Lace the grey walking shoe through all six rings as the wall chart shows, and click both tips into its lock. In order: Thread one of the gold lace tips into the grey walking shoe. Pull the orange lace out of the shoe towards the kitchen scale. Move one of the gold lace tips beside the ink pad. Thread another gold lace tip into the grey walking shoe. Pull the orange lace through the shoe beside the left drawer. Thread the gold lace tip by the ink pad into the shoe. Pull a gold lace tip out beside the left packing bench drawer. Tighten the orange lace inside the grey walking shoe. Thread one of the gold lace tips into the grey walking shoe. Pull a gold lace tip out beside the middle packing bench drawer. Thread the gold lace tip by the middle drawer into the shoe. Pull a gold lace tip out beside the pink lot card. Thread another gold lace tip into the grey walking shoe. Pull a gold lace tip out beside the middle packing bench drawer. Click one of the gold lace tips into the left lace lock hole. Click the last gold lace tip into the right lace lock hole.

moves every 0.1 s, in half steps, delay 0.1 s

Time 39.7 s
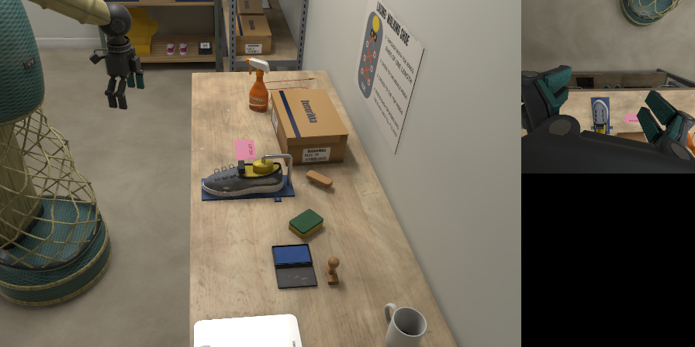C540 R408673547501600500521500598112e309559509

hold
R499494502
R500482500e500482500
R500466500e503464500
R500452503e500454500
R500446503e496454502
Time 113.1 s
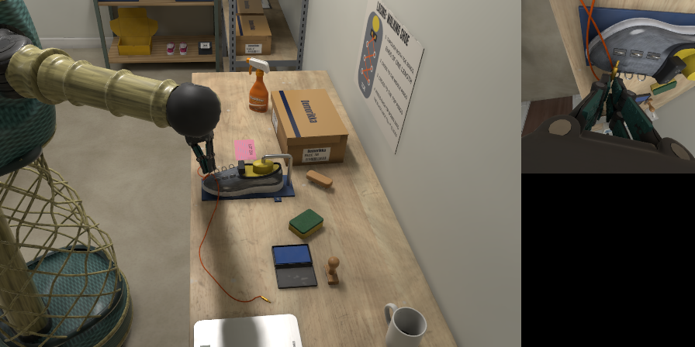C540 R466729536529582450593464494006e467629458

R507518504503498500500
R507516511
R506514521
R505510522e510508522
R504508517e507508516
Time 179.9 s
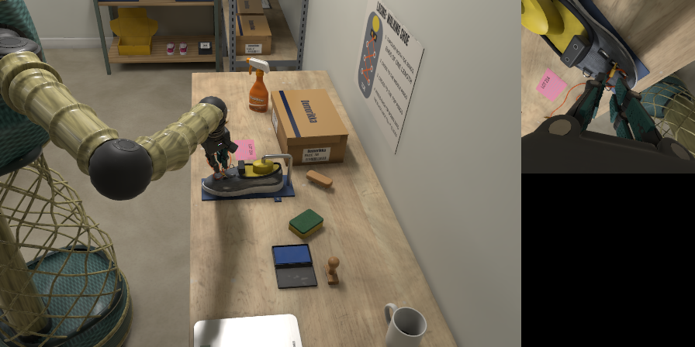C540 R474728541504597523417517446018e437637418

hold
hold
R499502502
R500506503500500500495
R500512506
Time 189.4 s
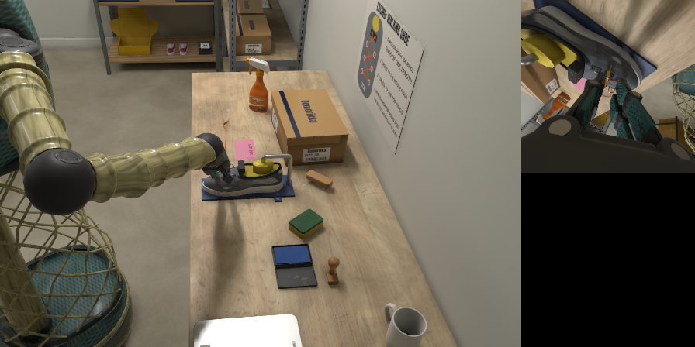C540 R476728529512581558406528479023e415632402

R512522476482522500505
R507520485487514503500
R505514494493508502500
R503506497
hold
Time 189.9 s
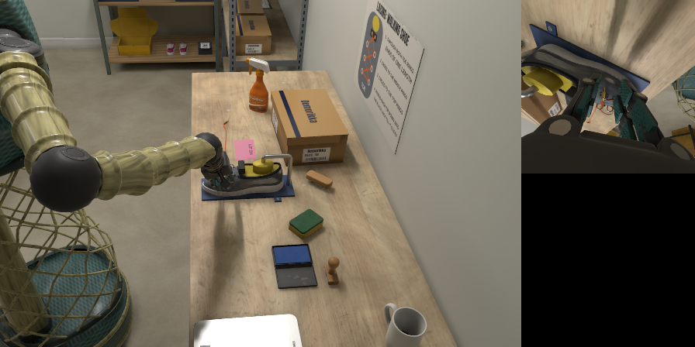C540 R479733525518587546404525490032e417631403

hold
hold
R500504503500500500496
R503508505500500500485
R506512508
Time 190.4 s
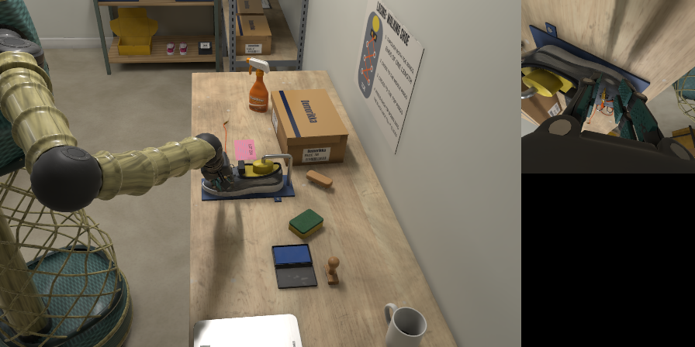C540 R479734525518587546404525490025e417631403

R507516511
R505516509
R504512508
R502508507
R499506504
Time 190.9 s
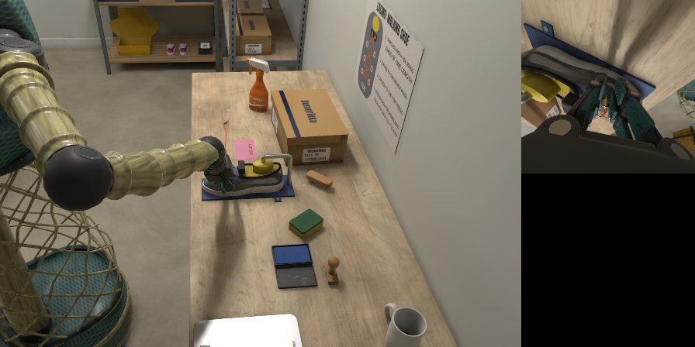C540 R481738527518587546404525490017e421633406

hold
R499500502
R499500502498500499483
hold
R499500502500500500500
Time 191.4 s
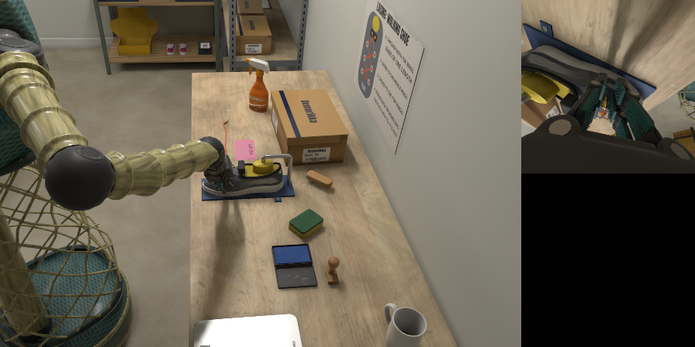C540 R481738527518587545404525490009e422633406

hold
hold
hold
R501498496
R502498486
R500496466496500502500
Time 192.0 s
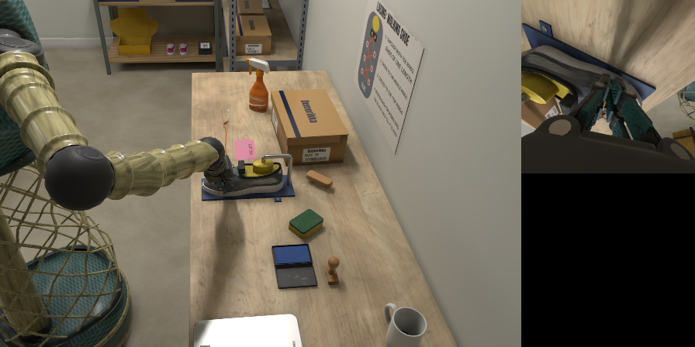C540 R481738527518587545404525489007e422633406

R497492448489500507500
R489484429481498513500
R481476416473498517500
R478470408468498520500
R477470405468496520500
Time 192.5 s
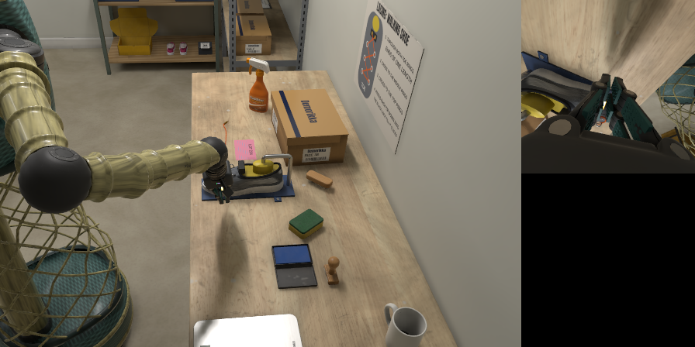C540 R478734509509595531402514485006e413630401

R477468403473496517500e462476484
R477466397477498512500
R475464393484500507500
R473462392490500502500
R473464392492500501500
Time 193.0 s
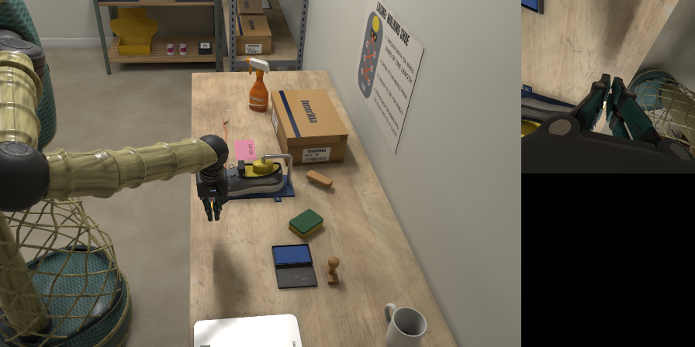C540 R472726481498599512402501483006e399623395

R475464393490500499500
R476462394490500499500
R475462393493500499500
R475464393493500499500
R475464396493500499500
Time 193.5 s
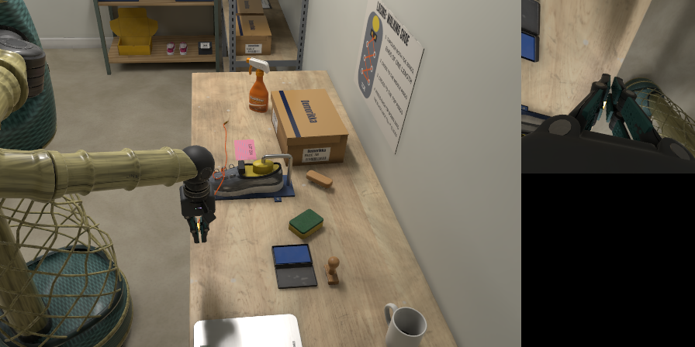C540 R466716451499600505402500482006e374615388

R477466403493500499500
R481472411
R486484426497500500500
R494500445497500500500
R513536485
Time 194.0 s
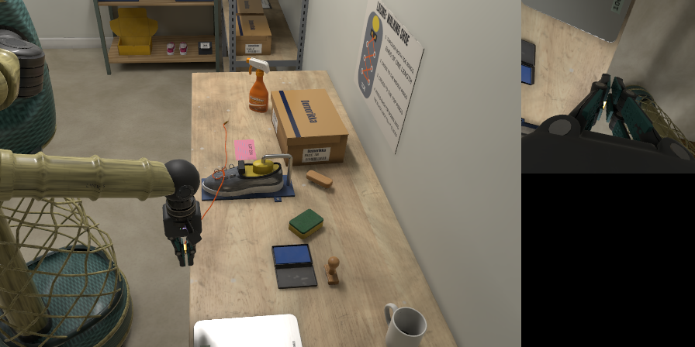C540 R461709427500600502402500483006e357609387

R531572526
R540590546
R543594549498496499500
R540586539500484497500
R541574529501472498500
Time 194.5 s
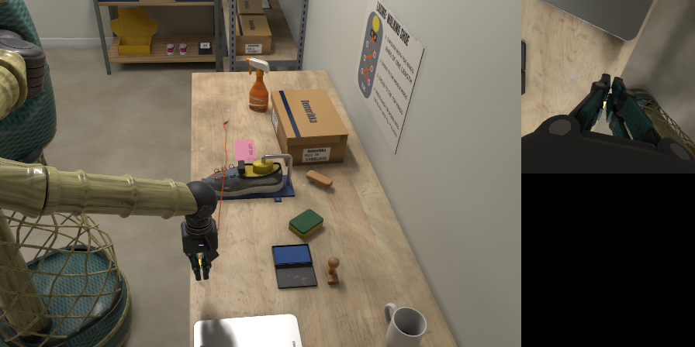C540 R470730434499600501402500480006e373615388

R543562518501458498500
R542552509498444499500
R540544505498438499500
R536538504501440498500
R526532503501452498500
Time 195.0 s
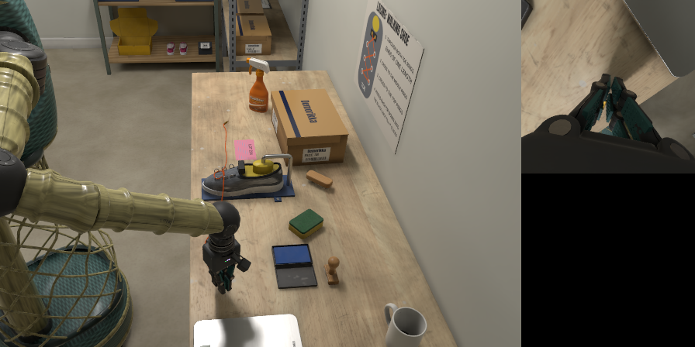C540 R483747436499600501422500438006e391621392

R519522503498468499500
R509510502498486499500
R500504503498496499500
R495498506
hold
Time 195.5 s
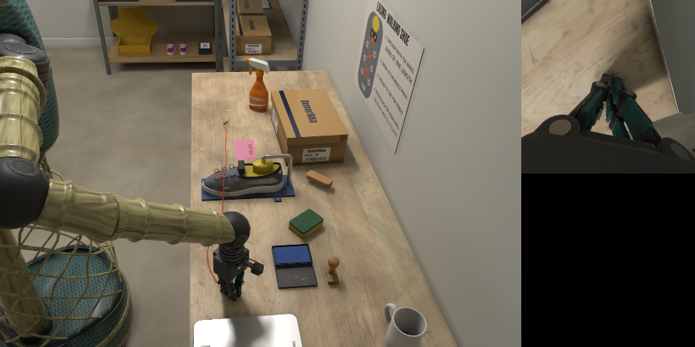C540 R488752435499600501436500423006e396623393

hold
hold
hold
hold
R495500506
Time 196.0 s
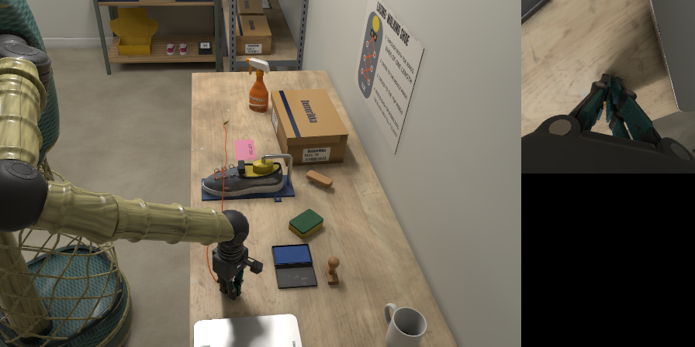C540 R487751435500600500436500423006e395623393

R494502508
hold
hold
hold
R497502503500500500514
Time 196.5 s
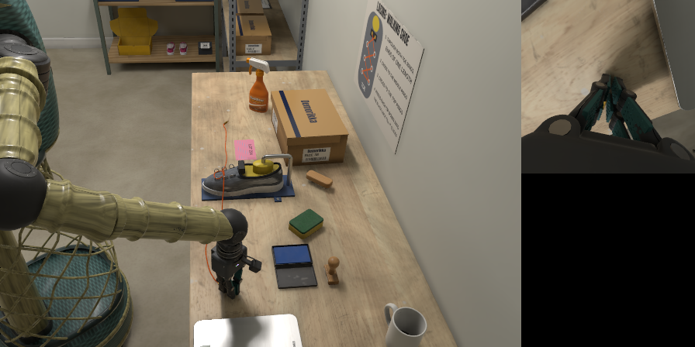C540 R486751436500600500436500423006e395623393

hold
hold
hold
R497500503502500501500
R495494506503500503500
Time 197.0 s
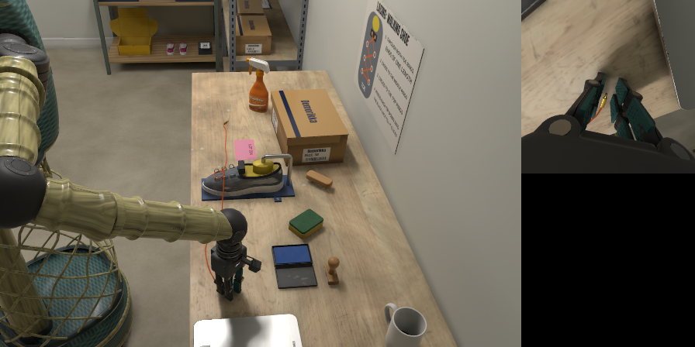C540 R486751436500600500436500423020e395623393

R487486513505500507504
R475480521506500508500
R466482529506500508500
R460486535506500508500
R463490532505500507500
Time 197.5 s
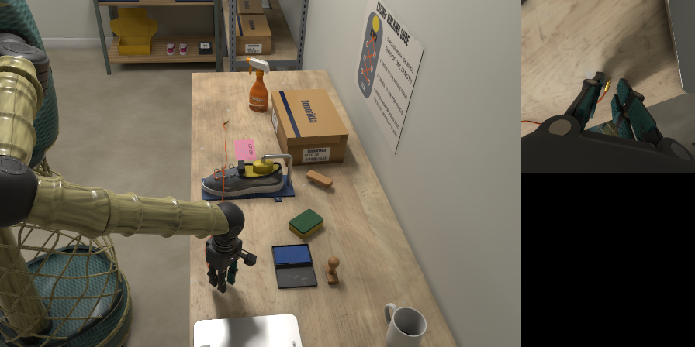C540 R481747441494600505436500423024e393622392

R474494522
R486498514
R495500506502500501500
hold
hold
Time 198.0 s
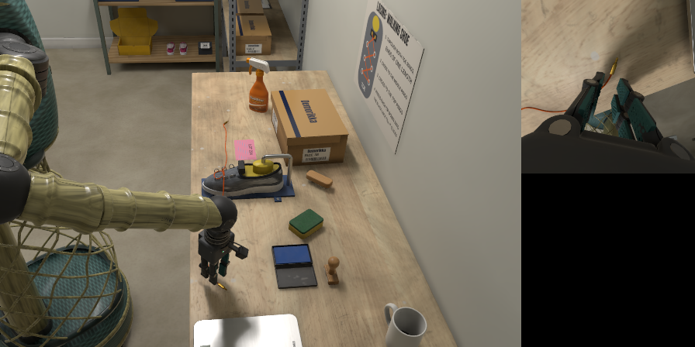C540 R476745445492599507436500423024e391621392

hold
hold
hold
R503506497
hold
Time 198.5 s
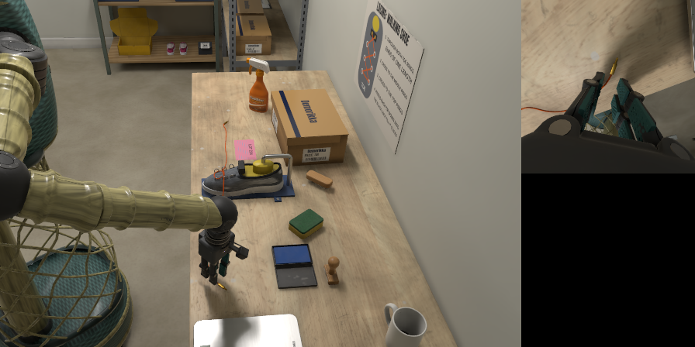C540 R476746445492599507436500423024e391622392

R501504498
R501502498
hold
hold
R497508503500502500497
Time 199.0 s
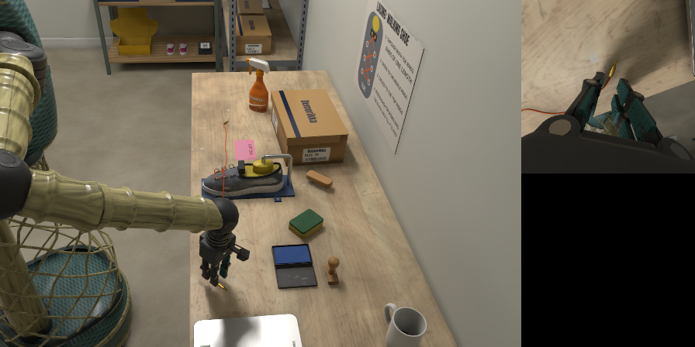C540 R477746444492599507436500423024e392622392

R496516505500502500496
R498520506500502500500
R498522506
R496518505
R497512503
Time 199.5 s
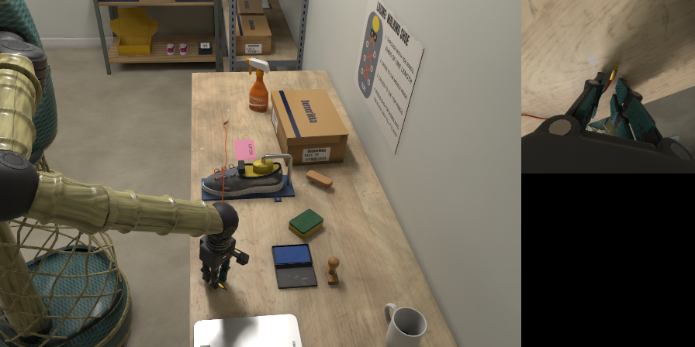C540 R476751445492599508435500424020e394623393

hold
hold
R497504503500502500490
R497504503500502500490
R499504502502500501490
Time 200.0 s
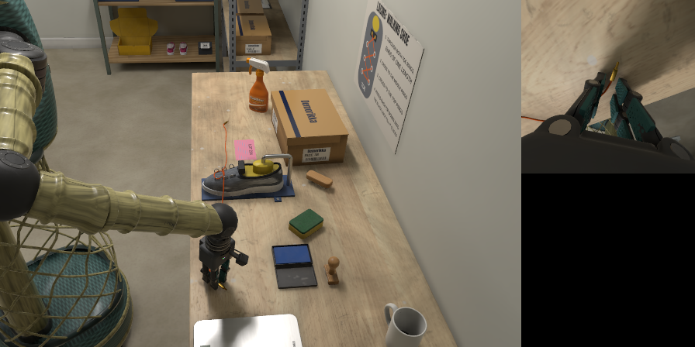C540 R476751445492599507434500425016e395623393

R500504500502500501490
hold
hold
R500496500
R500486500
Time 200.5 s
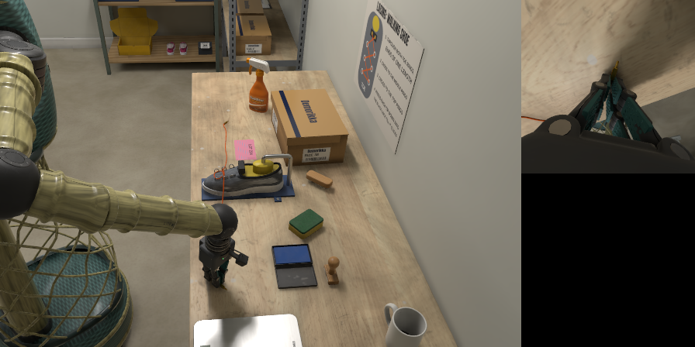C540 R476751445492599508434501425006e395624393

R499476502
R499470502
R497476503
R497488503
hold
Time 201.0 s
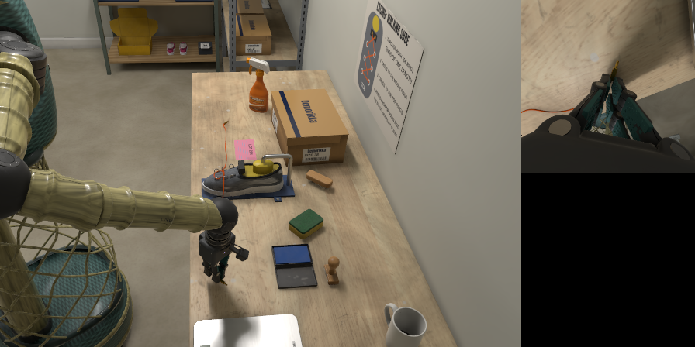C540 R476746445492599508434501425006e392622392

hold
hold
hold
hold
R495496506
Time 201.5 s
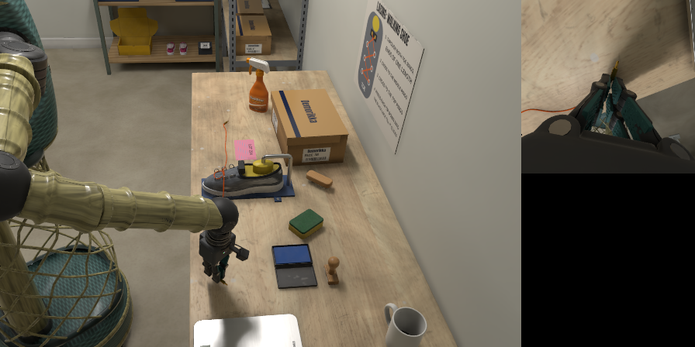C540 R476746445492599508434501425006e392622392

R494494508
hold
hold
hold
R498492512498486499500
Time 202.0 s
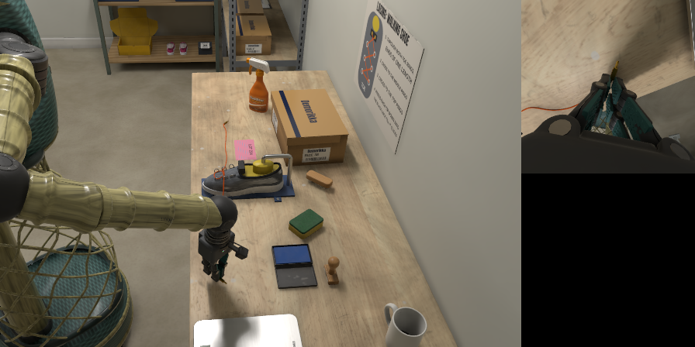C540 R476745445492599508434501425006e391622392

R500482521498472499500
R502470535498452499500
R503464547498434499500
R506470552498426496500
R508476556500422497500
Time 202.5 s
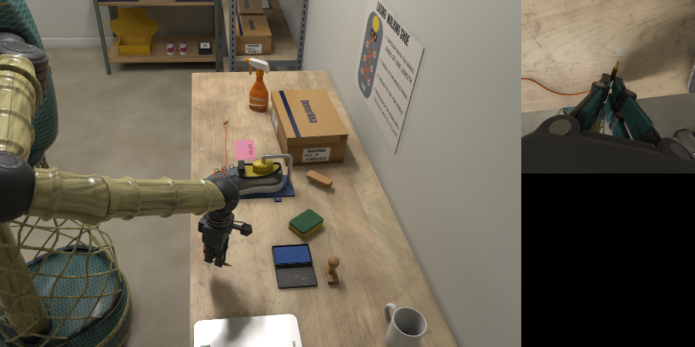C540 R477738453492600503471500404006e393621392

R508482562500424497500
R509486570498426499500
R510490584500426500500
R510492597500428503500
R508490606499434504500
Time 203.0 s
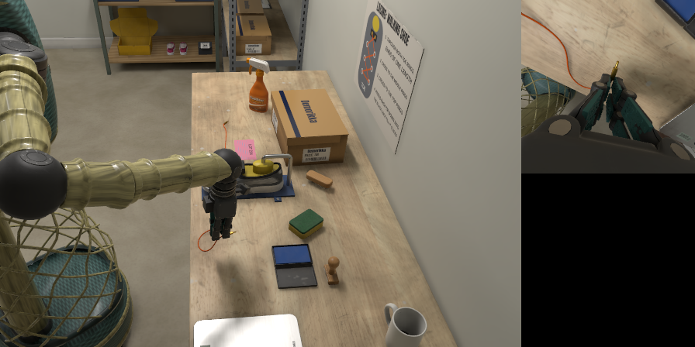C540 R479733473493600497541500409006e404625396

R505488606496438505500
R498486608495446506500
R491480604492458509500
R484476604489468509500
R482474600486474507500
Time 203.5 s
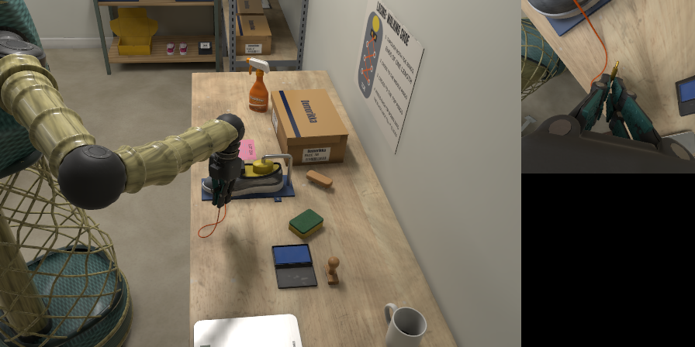C540 R478728502491599487580500440006e426633409

R484478594483474501500
R488484586481474495500
R497494576479476482500
R503502565476474472500
R507508558476474467500
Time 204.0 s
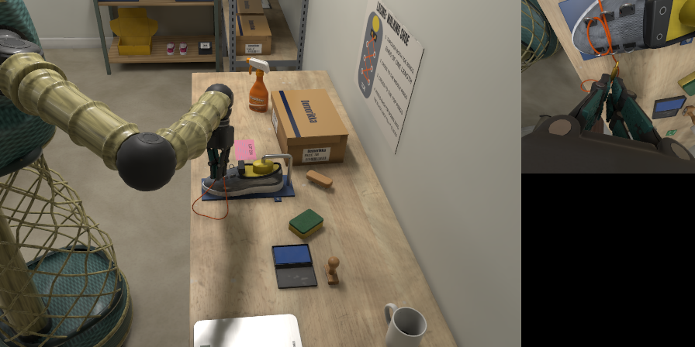C540 R475724526503595469591485462006e447640428

R508508553478474464500
R503506539485480472500
R501502524490488481500
R499500510495494491500
hold
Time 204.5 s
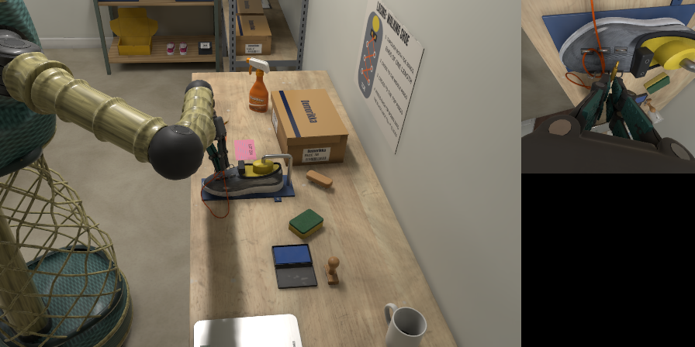C540 R477726536531585458589458482006e459646444

hold
hold
hold
R500500500
R501500498
R503500497
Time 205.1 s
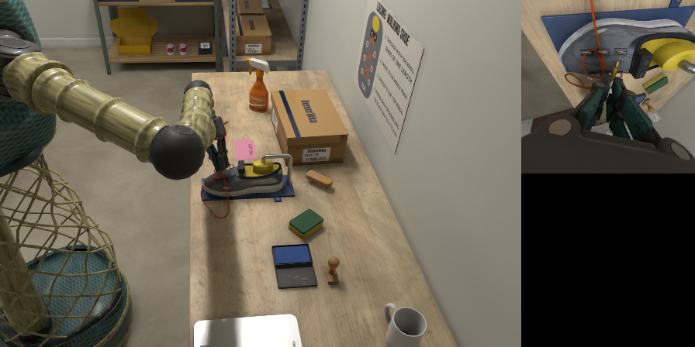C540 R477726536532585458589458483006e459646445

hold
hold
hold
R500504500
R502508501
R506514505
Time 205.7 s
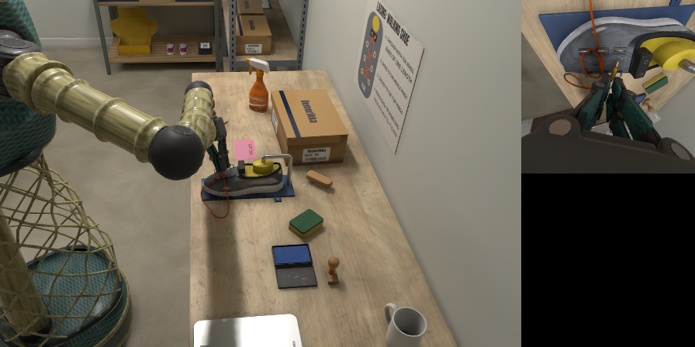C540 R477726536532585458589458483006e459646444

R509516511502500501500
R509514518
R508508522
R507506519
R504506514e504514511
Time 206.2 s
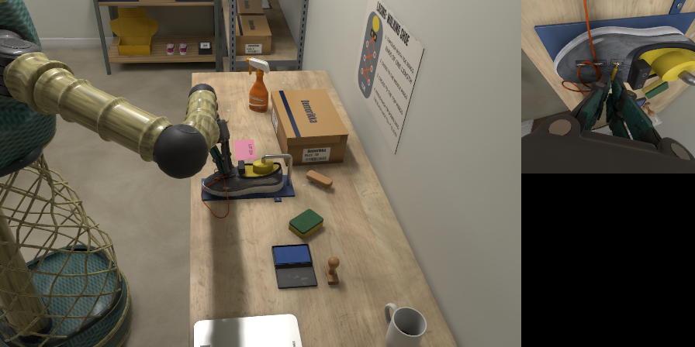C540 R480730539531585458589459482006e461648448

R502506510e502512507
hold
R500500503
R499498502500500500510
R499498502500500500507
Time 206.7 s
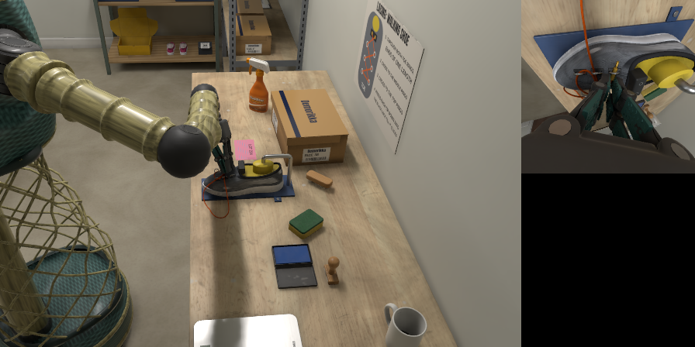C540 R481731541531585458589459482006e462649450

hold
hold
hold
R496490505
R492480509
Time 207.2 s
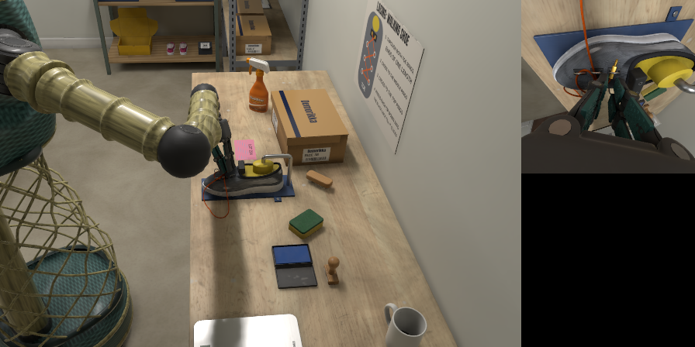C540 R481731541531585458589459482013e462649450

R490474512
R490474515499498502500
R494488523495488506500
R499504536490476512509e523492541
R507518548488470514500e532482558
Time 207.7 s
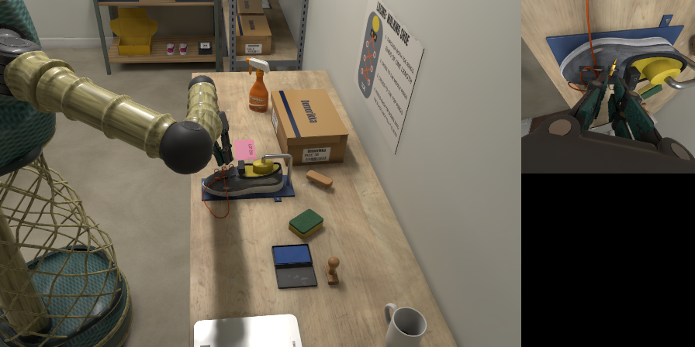C540 R479726545531585458591460487013e463648452

R512522554488470514519e536472569
R511522546492480509500e529474558
R511516530e519478542
R504508514
hold
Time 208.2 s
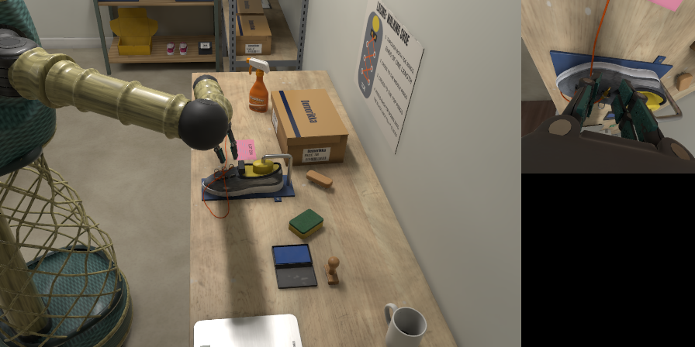C540 R481731556532585458595469508032e471643468

hold
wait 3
R499498502
hold
hold
hold
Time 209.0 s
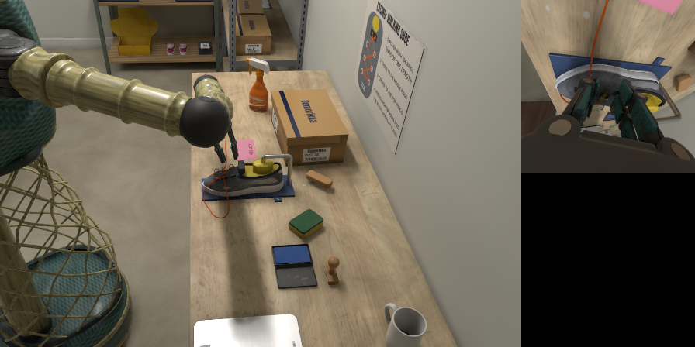C540 R481732557532585458595469508032e471642468

R500502500500500500496
R504508498500500500486e503486505
R507514495e503482503
R509514492e500492500
R506514490e500490500
R503514490e500492500
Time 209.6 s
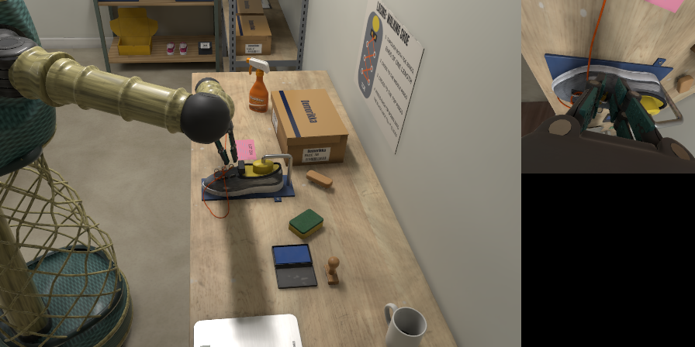C540 R483734556532585458595469508018e472640469

R503508497e502492501
R501506498e500500500
hold
hold
hold
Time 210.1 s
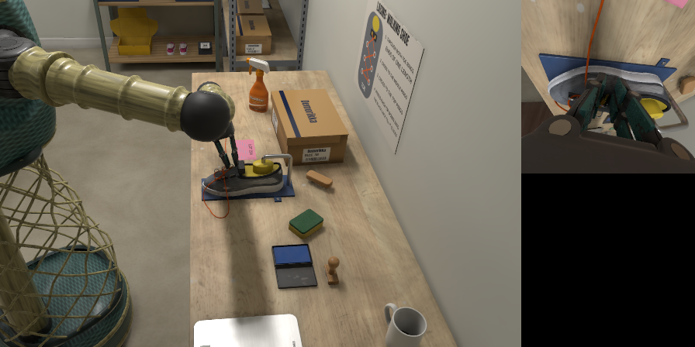C540 R484736554532585458595469508018e472639469

R500500500500500500482
hold
hold
hold
hold
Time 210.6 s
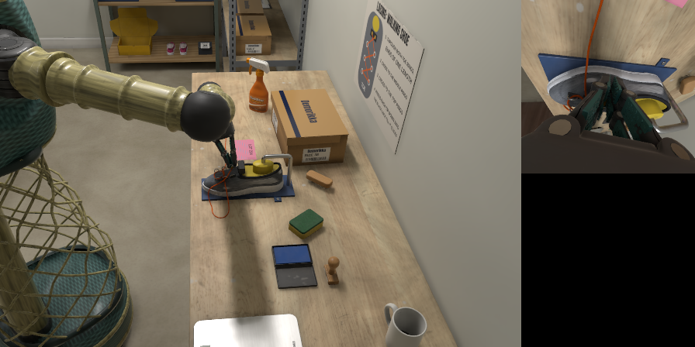C540 R484736554532585458595469508006e472639469

hold
R498502506
R499502517502502501500
R502496535506506505500
R506490555511512509500
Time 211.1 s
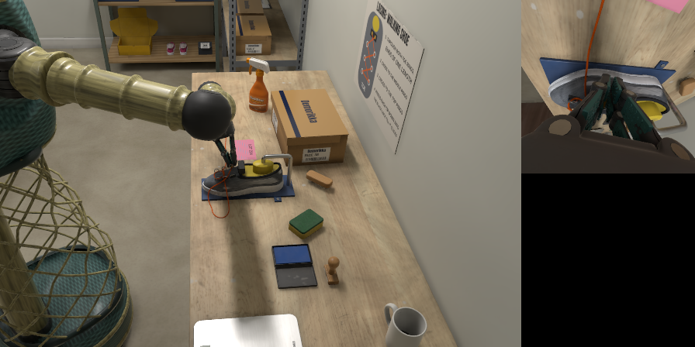C540 R484737557530586458595469507006e472639471

R514482574520520517500
R521476588530528523500e506502521
R524470596535532524500e506504521
R523468597533530523500e508502528
R523464603529522519500e509502536
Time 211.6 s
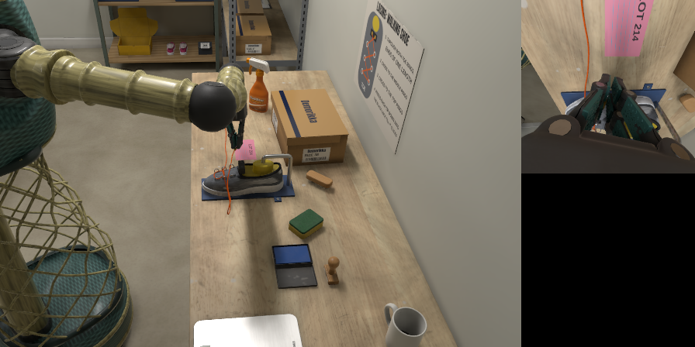C540 R488731579506597475597488480006e475638479

R522460607525514513500e511500543
R518460609520506504500e514494561
R517460611517498499500e515492570
R518456609514494496500
R516460602511494496500
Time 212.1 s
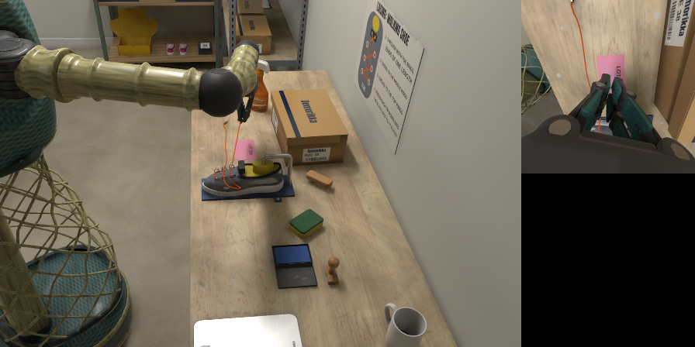C540 R494721608498600494596500472006e478637494

R510468579508496496500
R504482548507498498500e504506529
R503492521
hold
hold
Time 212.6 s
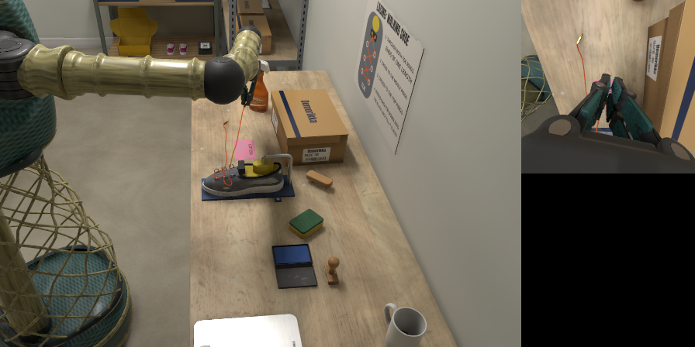C540 R496715623499600499597501474006e480636506

hold
hold
hold
hold
R500496513
R502492528
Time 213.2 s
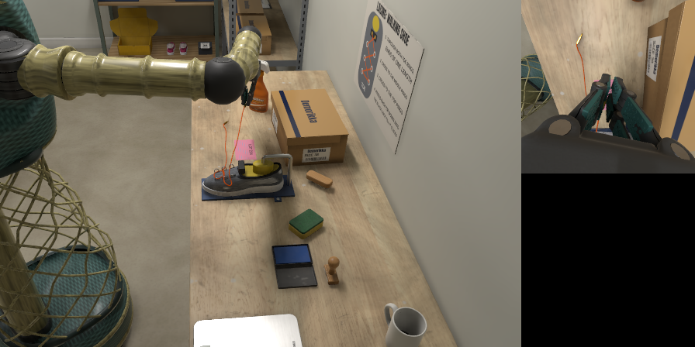C540 R496715623499600499597501474006e480636506

R507488548
R510484563
R509482570
R509486565e498504561
R506512531e498514530
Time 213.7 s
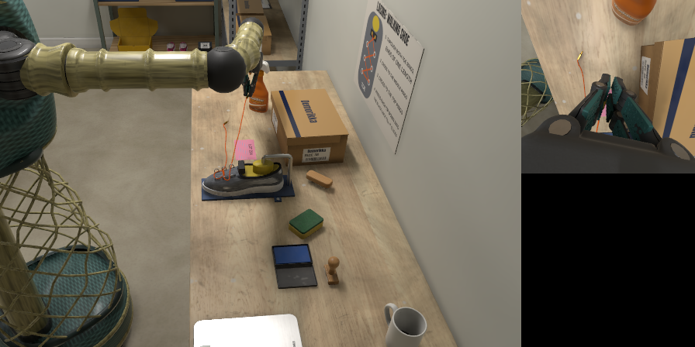C540 R498712636499600499597501474006e480634520

R502544491e500524494
R500568453e502530460
R500584432e500536440
R497592435e500538450
R499594455e497538466
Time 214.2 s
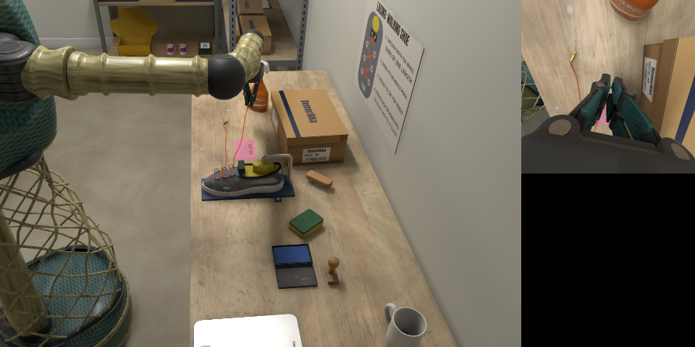C540 R499725631499600499597500474006e480641517

R501598483e497544497
R505586509e496538523
R506570521e496534530
R505544522
R501522517
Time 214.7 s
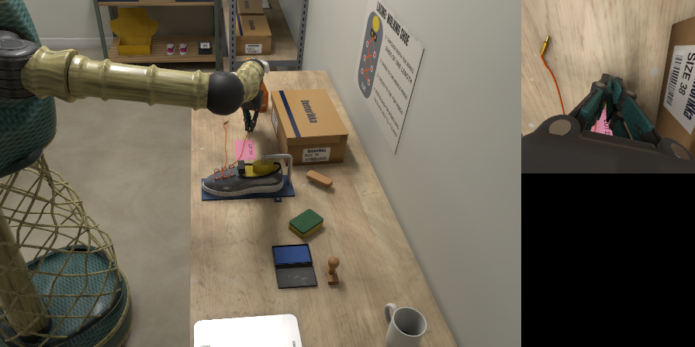C540 R501749628499600499597501474006e479651518

R502508510
R500502506
R499500502
hold
hold
R499500502500500500514
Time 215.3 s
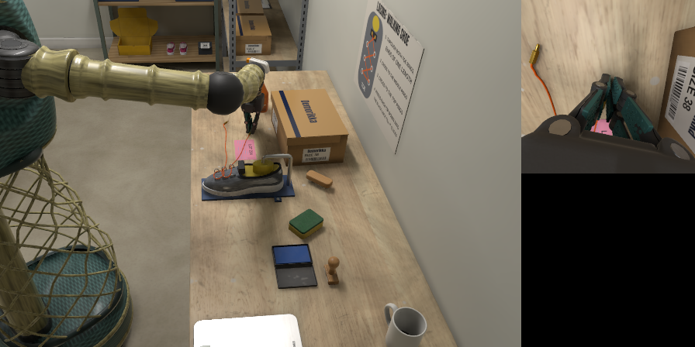C540 R501752630499600499597500474006e479653520

hold
hold
hold
R497474500
R496424502497500500500e505466491
